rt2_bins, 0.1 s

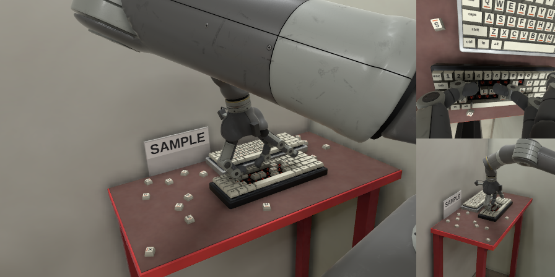R 580 -203 42, -3 -16 -99, -19 -97 16, 28, tips 0 -27 157, 30 124 157, 0 25 160, -30 119 162. Camera 44 319 443, 75 -55 -38, -61 -79 -8

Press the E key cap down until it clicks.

0 128 128 123 126 129 128 207 128 128 128 128 128 128 128 128 128 128 128 128
